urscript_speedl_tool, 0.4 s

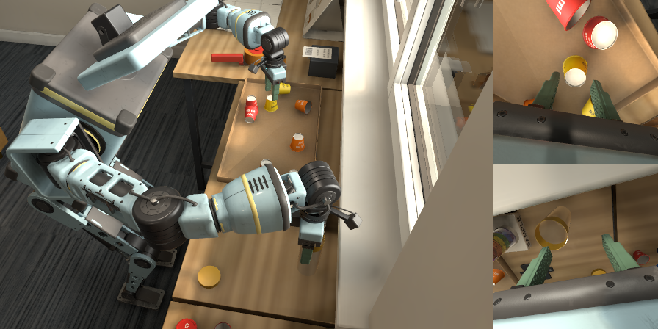R 138 829 528, 0 100 1, -17 1 -99, 78. L 89 928 1221, -1 100 1, -37 -1 93, 49. Base. Camera 1002, 0 73 68, 100 0 0

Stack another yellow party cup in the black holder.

speedl(in_tool([0.000, 0.000, 0.000, 0.00, 0.00, 0.00]), a=5) # right
rq_move(73) # right
speedl(in_tool([-0.003, -0.002, 0.064, 0.00, 0.00, 0.00]), a=5) # left
rq_move(143) # left
set_base([0.000, 0.000, 0.000])
